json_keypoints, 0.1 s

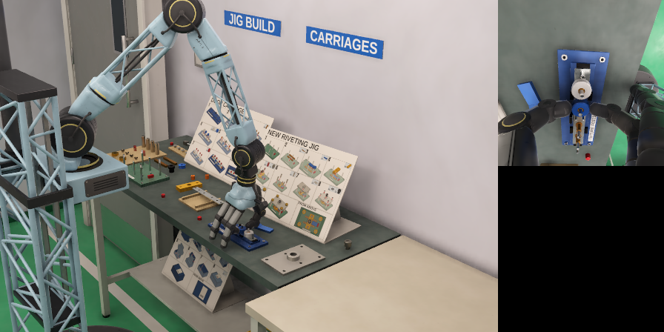R 456 -334 28, -2 10 -99, -100 2 2, 28, tips 0 -27 158, 30 94 176, 0 24 159, -30 95 176. Base. Camera -752 -1840 1011, 59 72 -36, 77 -64 0
{"arm": {"points": [458.0, -346.7, 147.8, 480.2, -334.7, 28.0, 432.1, -333.6, 28.9], "thumb": [0.0, -27.3, 157.5], "index": [30.3, 94.1, 175.9], "middle": [0.0, 24.1, 159.5], "ring": [-30.3, 94.9, 176.0]}, "base": [0.0, 0.0, 0.000]}

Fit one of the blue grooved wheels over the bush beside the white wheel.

{"arm": {"points": [458.1, -346.7, 150.6, 485.4, -334.9, 30.8, 427.0, -333.6, 31.8], "thumb": [0.0, -33.3, 157.5], "index": [30.3, 107.1, 169.9], "middle": [0.0, 30.1, 159.5], "ring": [-30.3, 107.9, 169.0]}, "base": [0.1, 0.0, 0.000]}
